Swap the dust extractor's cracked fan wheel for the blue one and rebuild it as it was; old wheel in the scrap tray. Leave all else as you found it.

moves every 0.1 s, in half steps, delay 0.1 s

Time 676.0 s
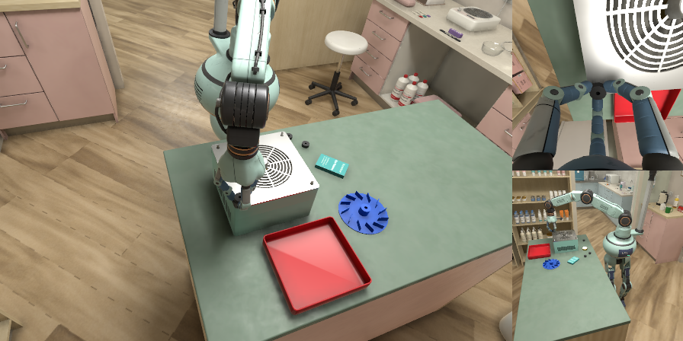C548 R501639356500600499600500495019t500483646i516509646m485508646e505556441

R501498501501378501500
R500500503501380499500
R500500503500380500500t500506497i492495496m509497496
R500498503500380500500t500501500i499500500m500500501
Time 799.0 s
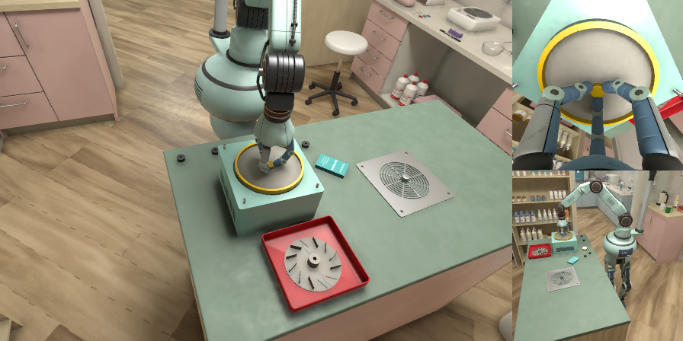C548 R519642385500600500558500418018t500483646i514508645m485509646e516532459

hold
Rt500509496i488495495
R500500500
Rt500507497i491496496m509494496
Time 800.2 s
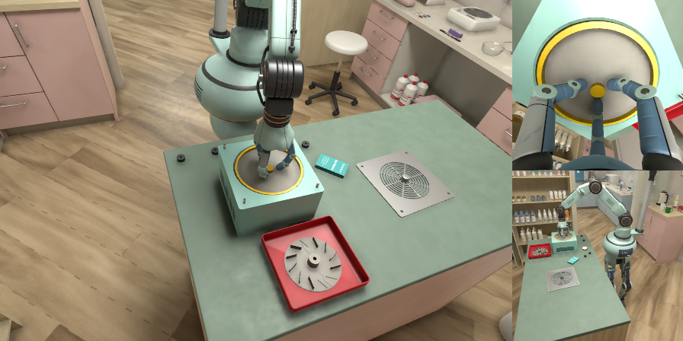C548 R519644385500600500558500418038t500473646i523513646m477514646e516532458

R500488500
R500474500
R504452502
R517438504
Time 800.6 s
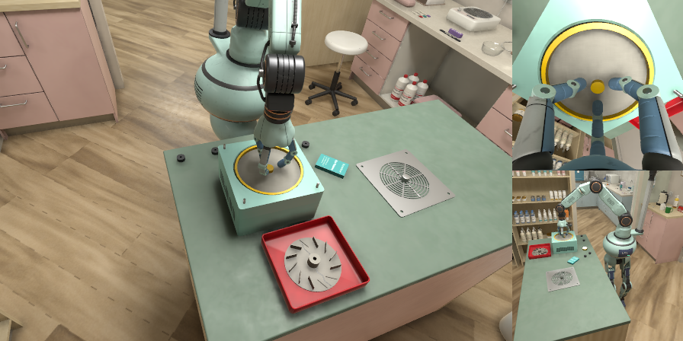C548 R520636386500600500558499418039t500472646i524514646m477513646e516530461

R560452512
R604474518t500503500i498499500m502499500
R628492524t500502500i497498499m504498499
R629498525i498499500m502499500
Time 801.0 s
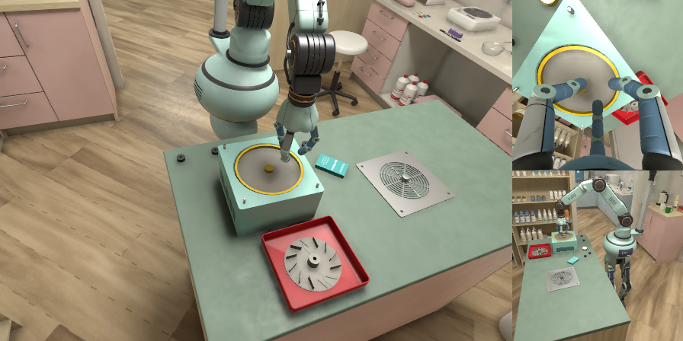C548 R538631389500600500558500418036t500474646i523513646m478513646e524528465

R626500525t500502500i496498499m504498499
R626500525501498499500t500499501i501501501m499501501
R625498523t500503499i496498499m504497499
R626500525t500500501i501501501m498501501
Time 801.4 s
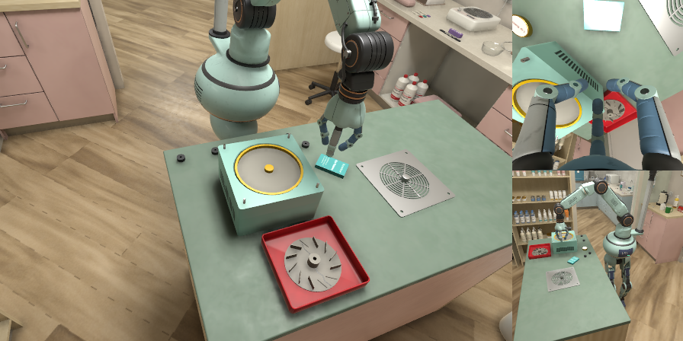C548 R566631395500600500558500419033t500475646i521512646m480512646e536530468

R626502525
R625500523t500499501i502501501
R624502525
R625504523
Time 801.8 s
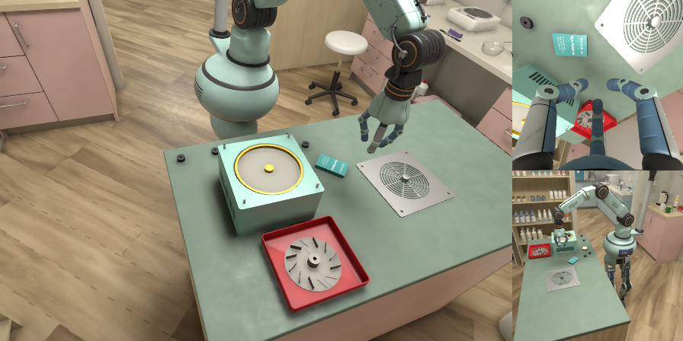C548 R593631400500600500558501419034t500475647i521512647m478512647e549537468

R622514523
R621530525
R611554523
R596576518
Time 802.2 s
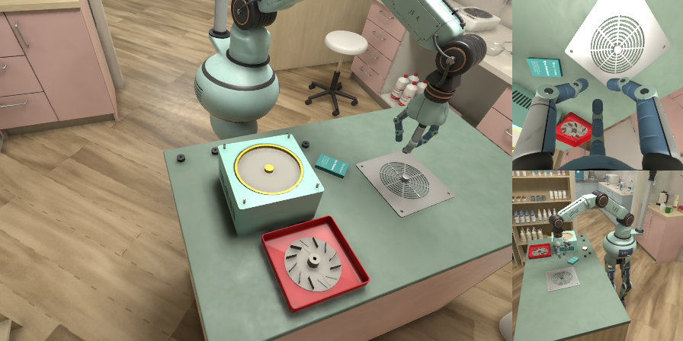C548 R622640406499600501558501419034t500475647i521512647m478512647e563551467

R570600511
R542608505
R518594502
R506574500
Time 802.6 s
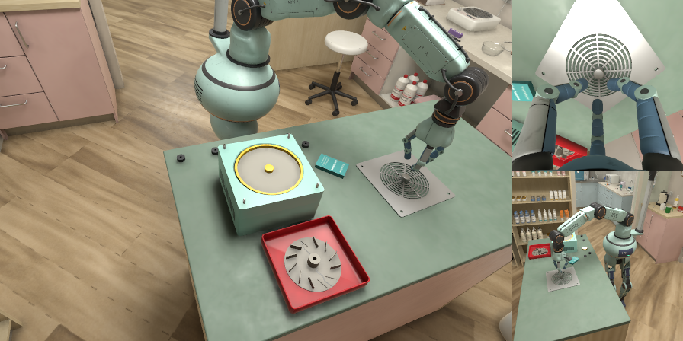C548 R630659408500600501558501419034t500475647i521512647m478512647e571567465

R499538499
hold
hold
R500500500
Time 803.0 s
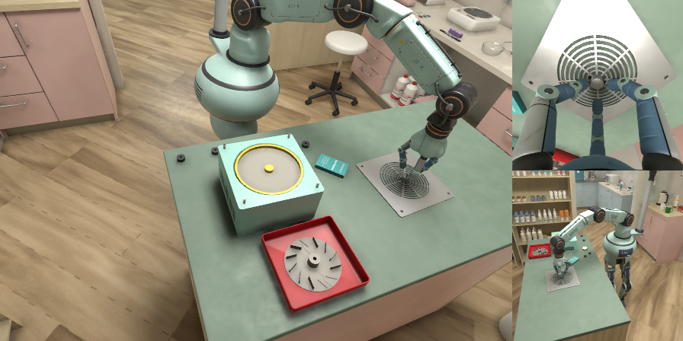C548 R630663407500600500558500419034t500475647i521512647m478512647e572569464

hold
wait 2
R500516500
R500532500
R500536500
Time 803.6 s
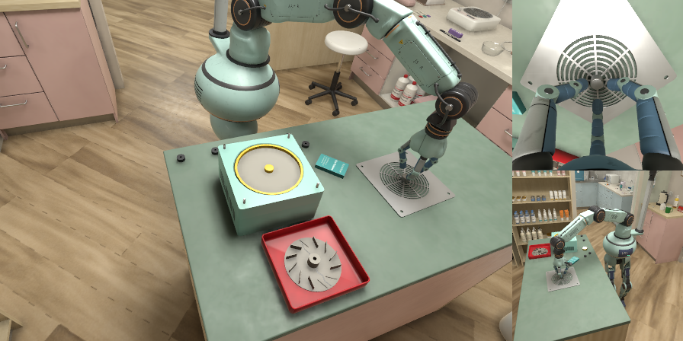C548 R630667407500600500558500419034t500475647i521512647m478512647e572571464

R500528500
R500516500
hold
hold
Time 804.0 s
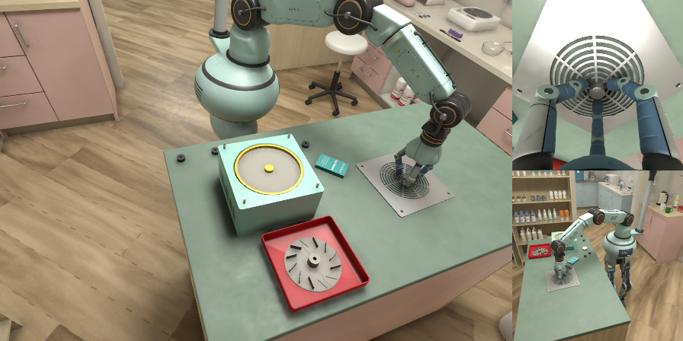C548 R630671407500600500558500419034t500475647i521512647m478512647e573574463

Rt500506500i496497500m505497500
hold
Rt500506500i496497500
Rt500506500i495498500m505497500
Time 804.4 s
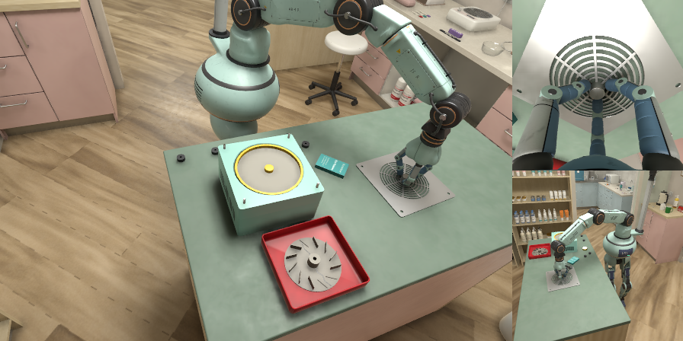C548 R630671407500600500558500419024t500481647i518510647m482510647e573573463

Rt500506500i495498500m505497500
Rt500501500i495498500m501500500
Rt500500499i495497500
Rt500511495i490494495m512493494
Rt500519491i482489489m521487488
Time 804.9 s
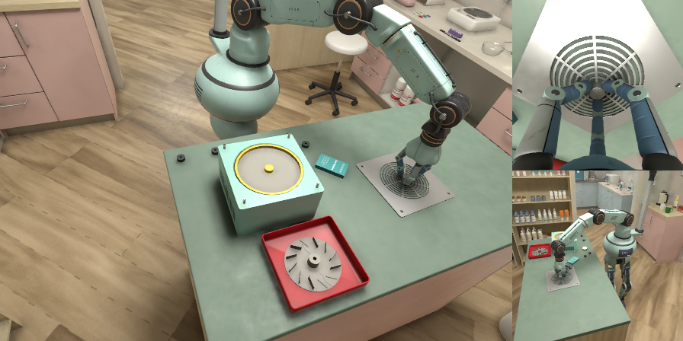C548 R630671407500600500558500419019t500483647i514508647m484509647e573573463

Rt500519491i482490488m522487487
Ri482490488
Rm520487488
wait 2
R500486500
R500468500
R496440498t500518491i481489488m521486487
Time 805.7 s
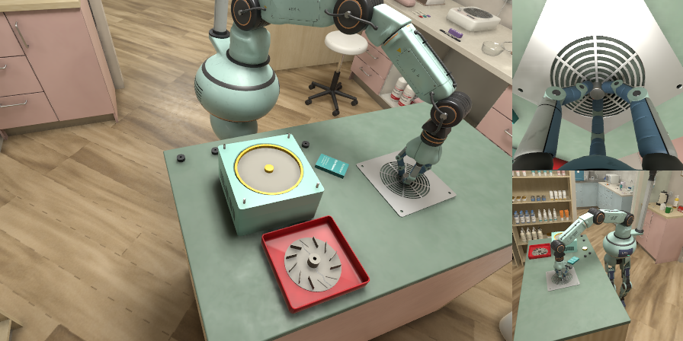C548 R630668407500600500558500419017t500484647i513508646m485509647e572572464

R490412498t500520489i479487485m524485484
R480388496500502500500t500522488i477486483m526483482
R466382493t500523488i476485482m527483481
R445388491500502500500
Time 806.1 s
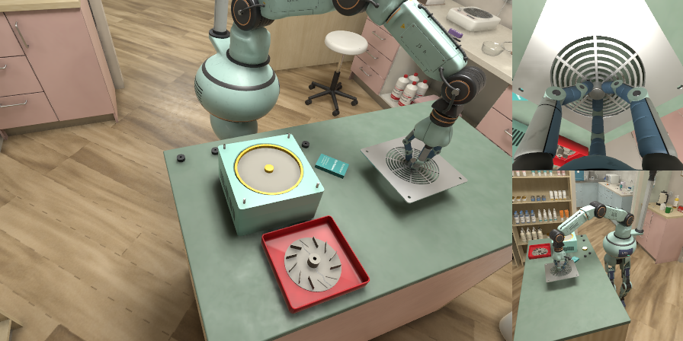C548 R626647406501600500558500418017t500484647i513508646m485509647e567558466

R426402487501504501500
R404422482
R389444477499502501500
R379468475499502501500
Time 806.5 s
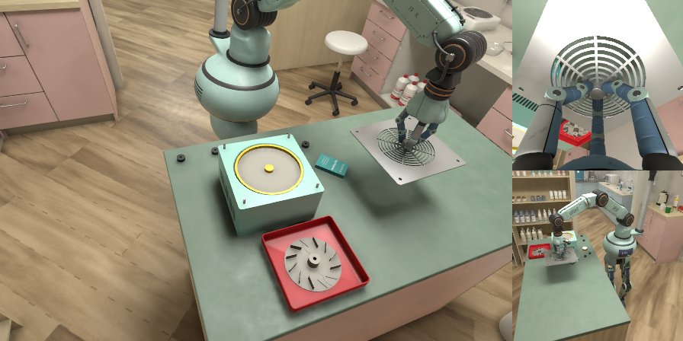C548 R606630403501600500556500417017t500484647i513508646m485509647e555541469

R376484475501502501500
R378494477501502501500
R375498477501504501500
R376498475
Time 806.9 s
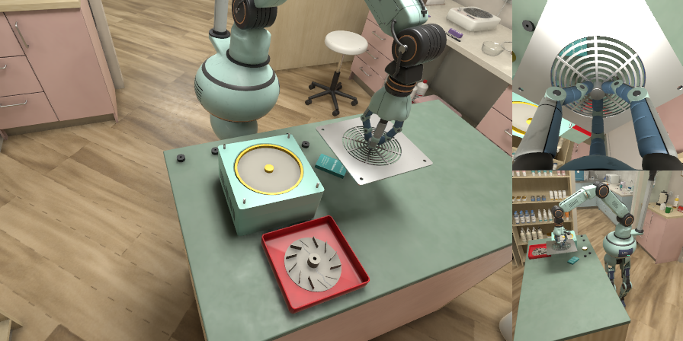C548 R579628397501600500554500416017t500484647i513508646m485509647e542532469

R375498474499502501500
R374498475499502501500
R375498477
R375498477501504501500
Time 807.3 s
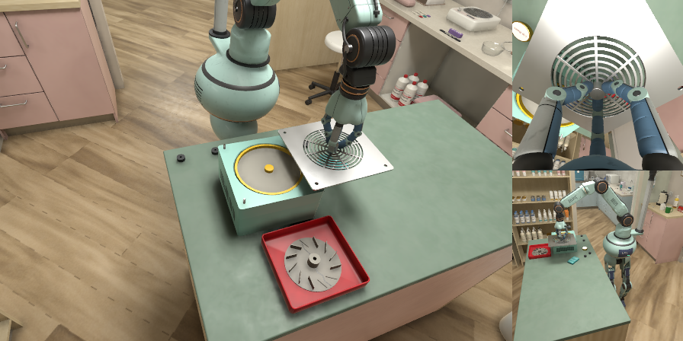C548 R552628392501600500553500415017t500484647i513508646m485509647e530528468

R375502474
R379506475i476486482m527482480
R386510477499502501500
R414516484
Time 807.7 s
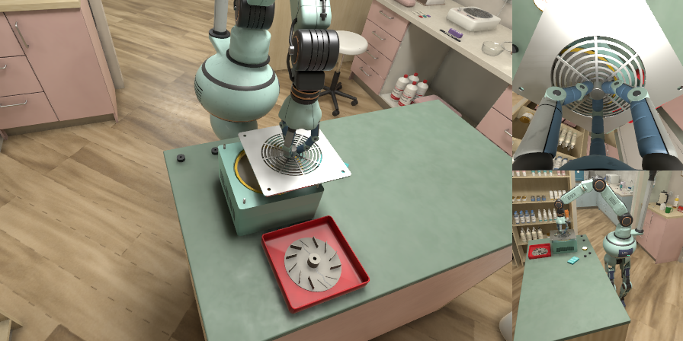C548 R526630386501600500551500414017t500484647i513508646m484509647e518528464

R451522491500502500500
R478516496
hold
hold
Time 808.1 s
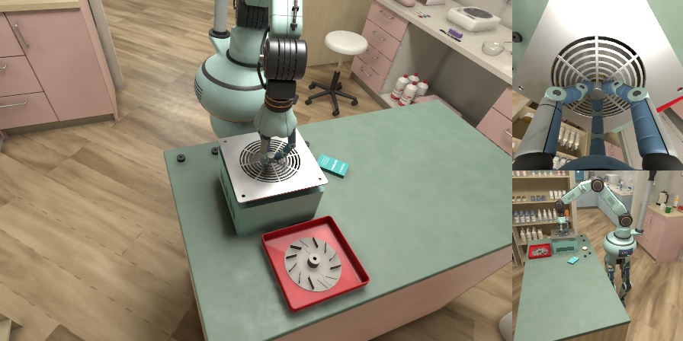C548 R519633385501600500551500414017t500484647i513508646m484509647e515529462

hold
hold
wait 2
R501500501501500504500
R501500501501498507500
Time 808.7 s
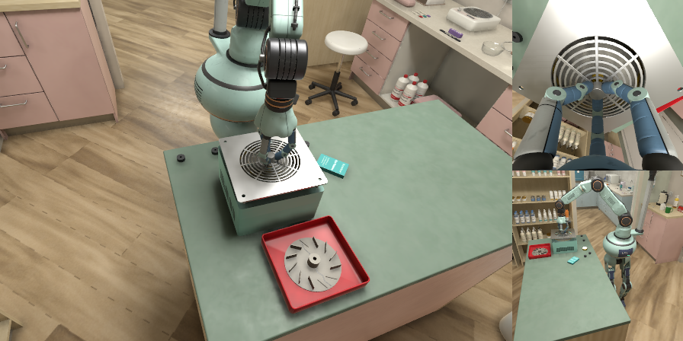C548 R519633385499600501551501414017t500484647i513508646m484509647e516529462

R503500500500496508500
R503500500498496507500
hold
hold
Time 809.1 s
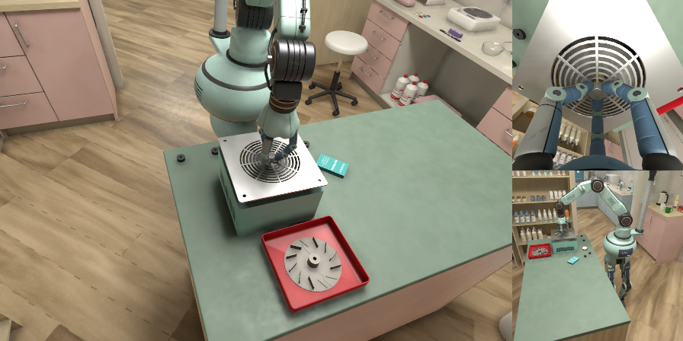C548 R519634385495600500553503415017t500484647i513508646m484509647e517529462

hold
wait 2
R501500501
R500504503
R499504501
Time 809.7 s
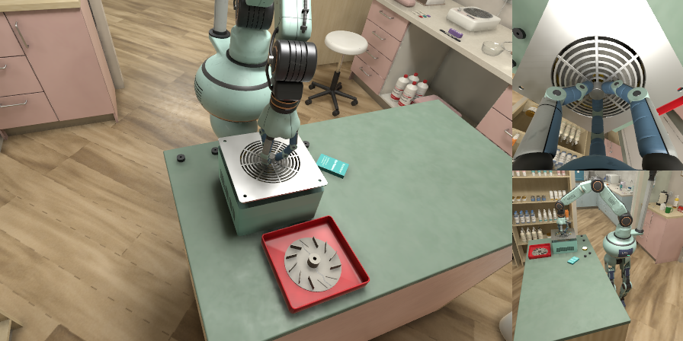C548 R519634386495600500553503415017t500484647i513508646m484509647e517529462

R500504500
R500504500
R500504500
R500504500t499522487i477485483
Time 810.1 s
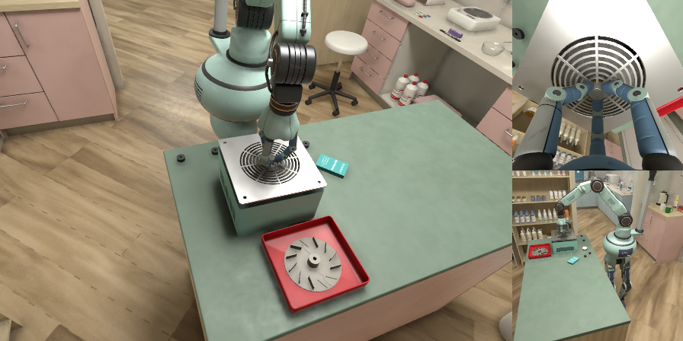C548 R519636386495600500553503415017t500484647i513508646m484509647e517530461

R500506500t499522487
R500510500t499522487m527482480
R500512500t499522487
R500514500t499522487
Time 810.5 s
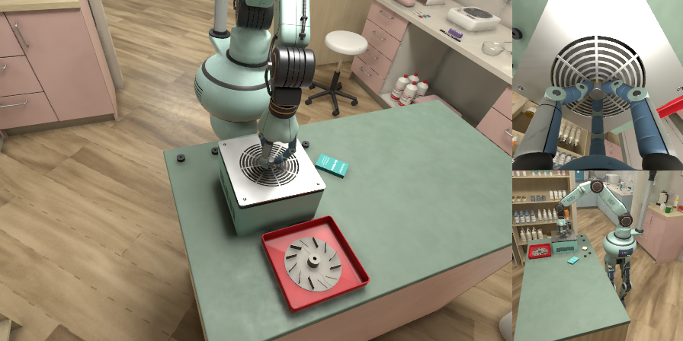C548 R519638385495600500553503415017t500484647i513508646m484509647e517531460

R500512500t499522487
R500506500t499522488
Rt499522488
Rt499523488i477486484
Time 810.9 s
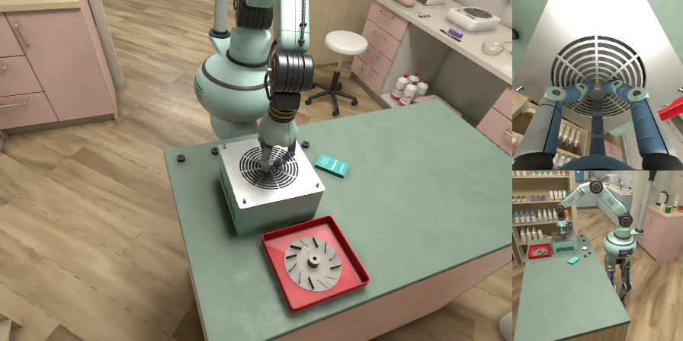C548 R519640385495600500553503415018t500483647i513508646m484509647e517531460

Rt499522488
R500500500t499517491i482489488m521486486
Rt500506498i494496497m508495497
Rt500499500i501500500m499501500
Rt500497500i503501500m497502500
Rt500495500i504502500m496502500
Rt500491499i508504500m493504499
Rt500493499m495503499
Rt500496499i505503500m498502499
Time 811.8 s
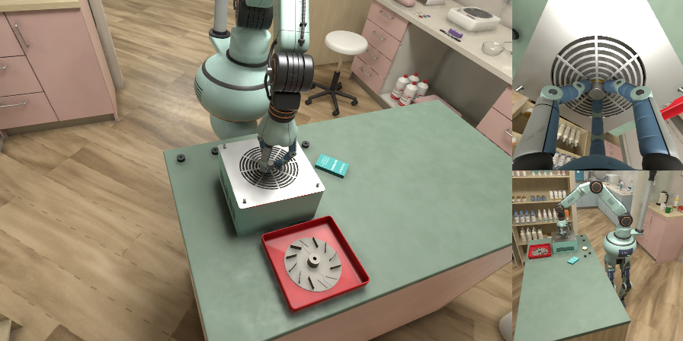C548 R519640386495600500553503415033t500475647i520512646m478512647e517531460

R501498501
R501488501t500501500
R497476503501502499500
R480464508501510499500
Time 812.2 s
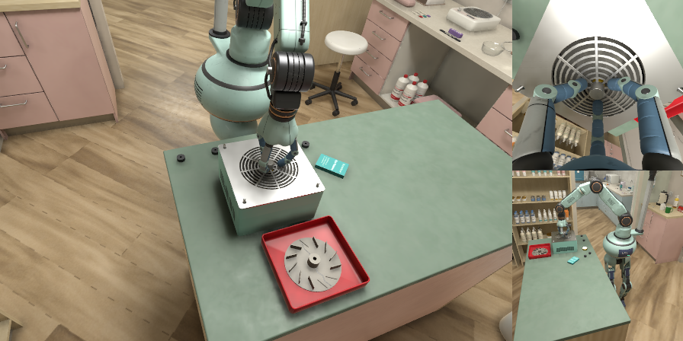C548 R519638386495600500553503415036t500474646i522513646m478513646e517530461

R458460520500520500500
R426470535500530500500
R399484550500538497500
R387494555500542497500
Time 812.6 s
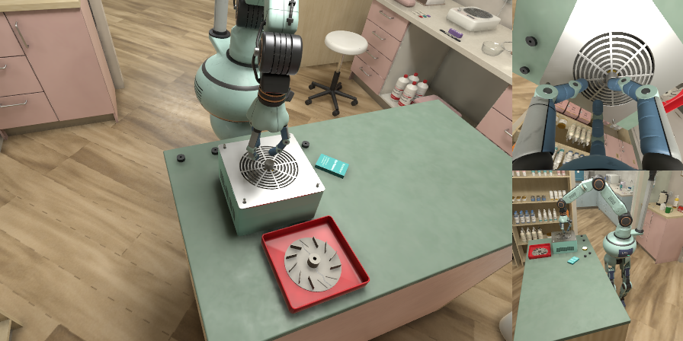C548 R508631391496600501537502407035t500475646i522513646m478513646e510524467

R384498558500542500500
R386502556500542500500
R390506555500542500500
R389520554500542500500
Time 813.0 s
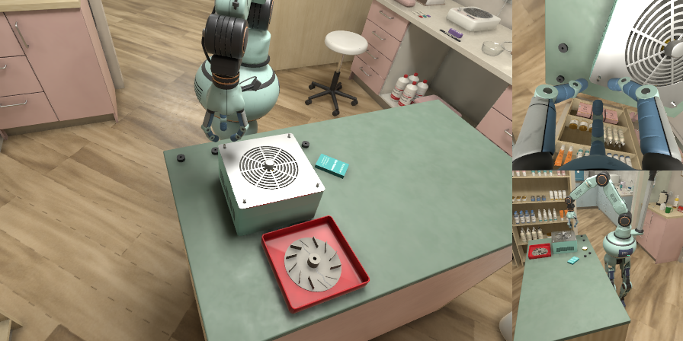C548 R483631403498600501506501400035t500475646i522513646m478513646e499519474

R392536554500542500500
R405558547500542500500
R419580539500542500500
R442600526497542500500
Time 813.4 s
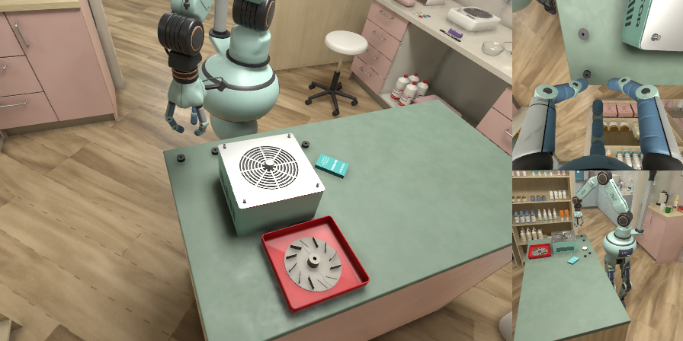C548 R461641414500600501474501403035t500475646i522513646m478513646e487522473

R465608516497540500500
R483594508499530501500
R494570503500520500500
R501536501500510500500
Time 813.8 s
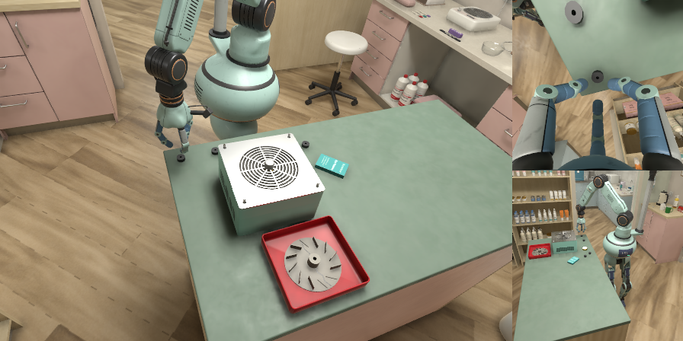C548 R454663417500600500449501414035t500475646i522513646m478513646e480531464

hold
hold
hold
hold
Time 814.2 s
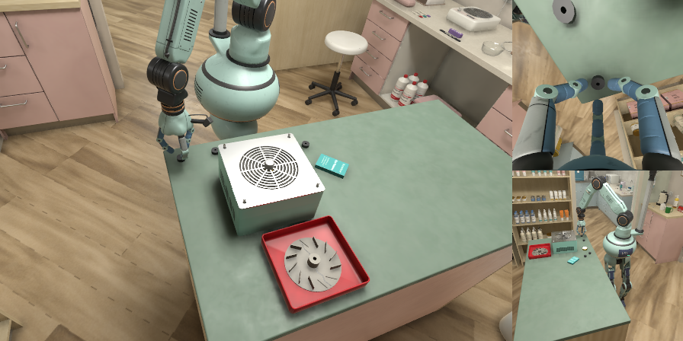C548 R454664418500600500448500414035t500475646i522513646m478513646e480532463

R499516499
R499532499
R499536499
R500528500
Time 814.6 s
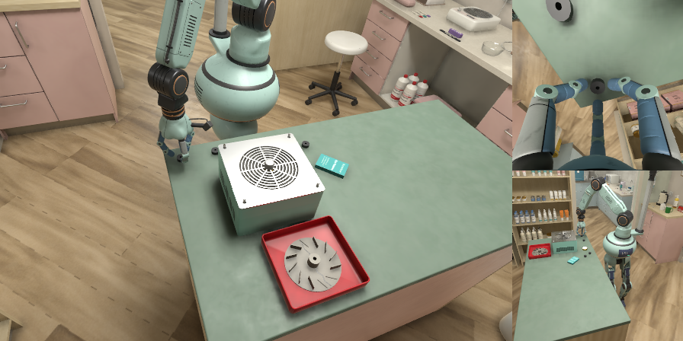C548 R454670417500600500448501414035t500475646i522513646m478513646e478535460

R500516500
hold
hold
R500500500t500504500i496498500m503498500
hold
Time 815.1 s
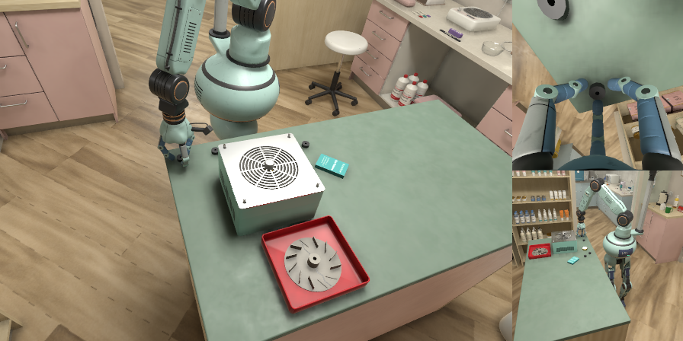C548 R454672417500600500448500414034t500475646i522513646m478513646e478536459

Rt500504500m503498500
Rt500504500i496498500m503498500
Rt500504500i496498500m503498500
Rt500504500i496498500m503498500
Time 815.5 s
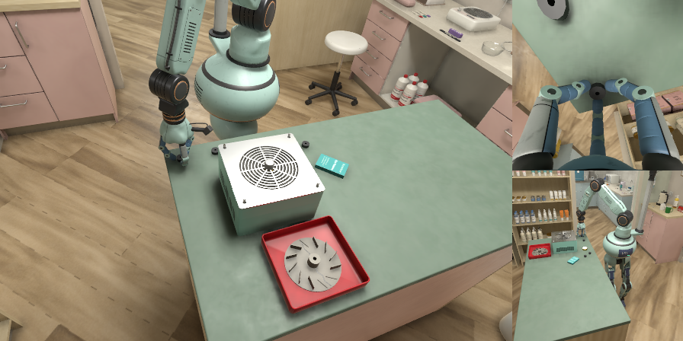C548 R454672417500600500448500414024t500481646i517510646m482511646e478536459

Rt500504500i496497500m503498500
Rt500502499i498498499m502499499
Rt500506497i492495496m508495496
Rt500511494i486492491m514492492
Rt500512494i484491491m516491491
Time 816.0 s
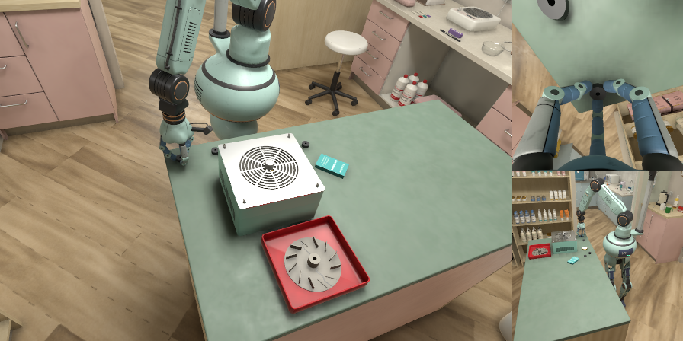C548 R454672417500600500448500414020t500483646i515509646m483510646e478536459

hold
Ri486492492
hold
hold
R500488500
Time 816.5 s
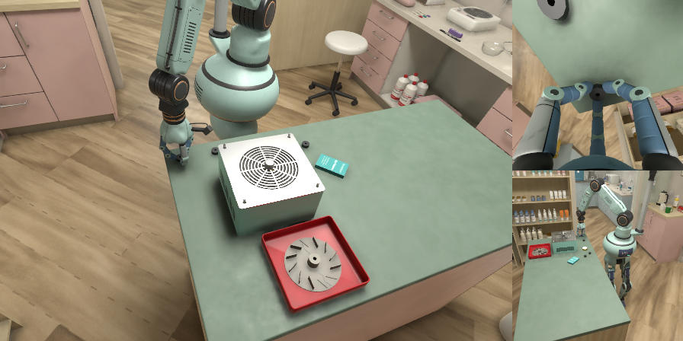C548 R454672417500600500448500414019t500483646i515508645m484510646e478536459

R501470499500494500500
R501444499500464500500
R504420496500432500500
R509400489500410500500
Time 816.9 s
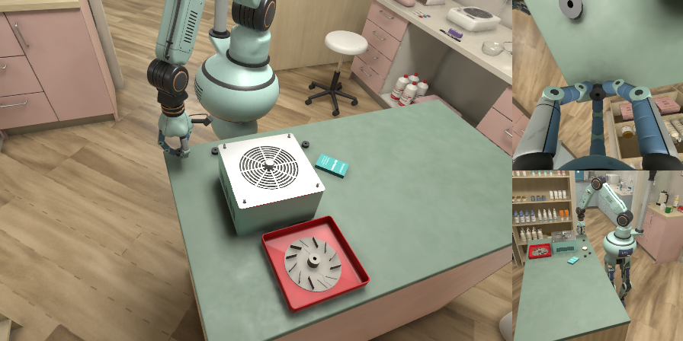C548 R454660417500600500473500404019t500483646i515508645m484510646e481530465

R516388479500398500500
R527386467500392500500
R539394453501392501500i485493492m515491492
R551410437501392501500
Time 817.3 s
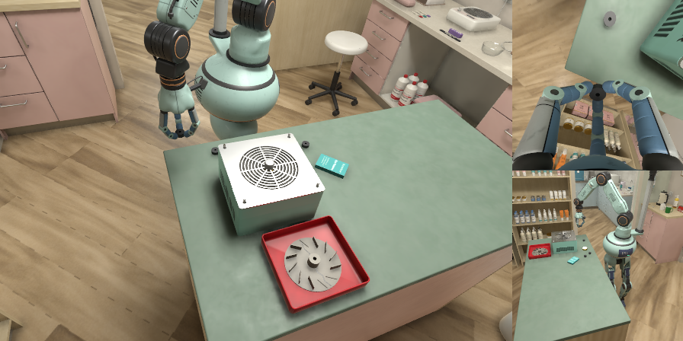C548 R460636410499600499549500413019t500483646i515508645m484510646e489521474

R561432425501394499500
R570456411501392499500
R575476404501392499500
R576492405500394500500
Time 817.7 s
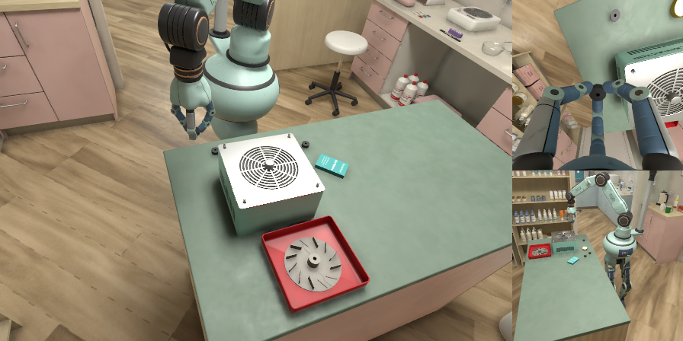C548 R475625392500600501597500474019t500483646i514509645m483509646e496525467

R578498404499394499500
R579502403499392499500
R576504403499394499500
R575508404499394499500
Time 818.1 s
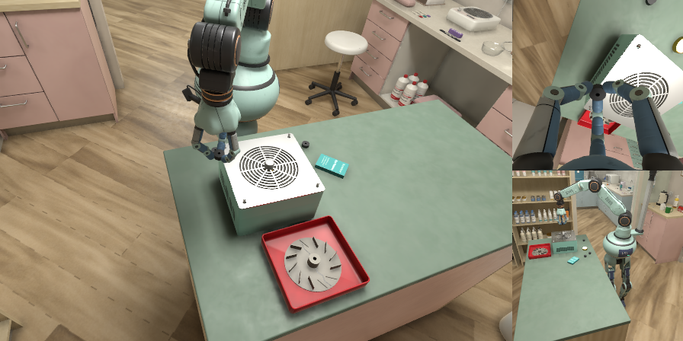C548 R491625371500600501586500552019t500483646i514509645m483509646e502537453

R572514410499396499500
R557522432499406499500
R531528460499426499500
R512520484497456500500
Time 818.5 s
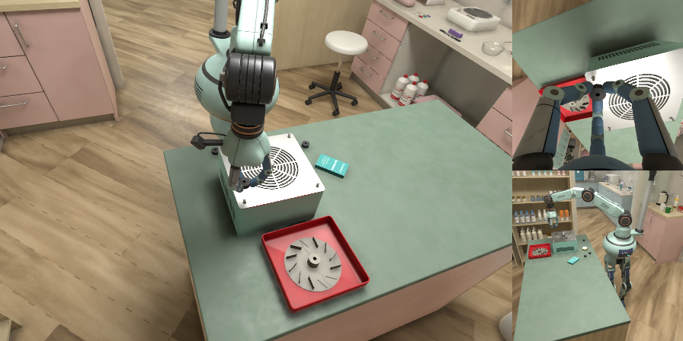C548 R504630356500600501529499596019t500483646i514509645m483509646e506553442

R503506494
hold
R500500500500500500500
hold
hold
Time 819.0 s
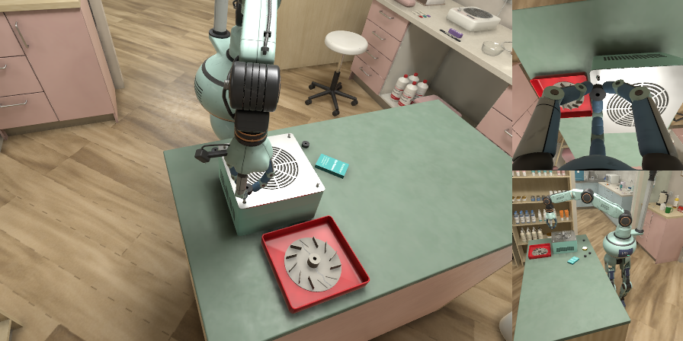C548 R504631355500600500526500596019t500483646i514509645m483509646e507554442

hold
R497518500
R494534500
R494538500i486494493
R497530500
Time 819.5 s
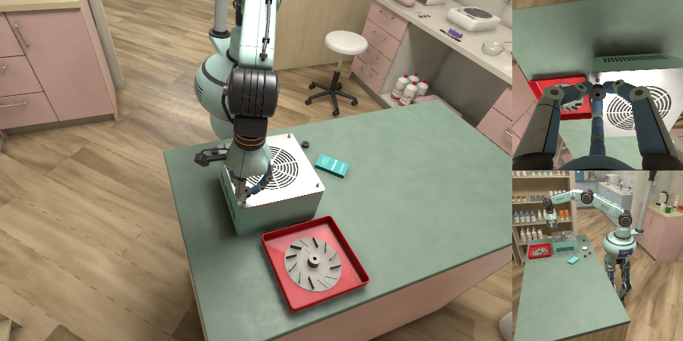C548 R503635355500600500526500596019t500483646i514509645m483509646e506555441

R500518500
hold
hold
R500500500
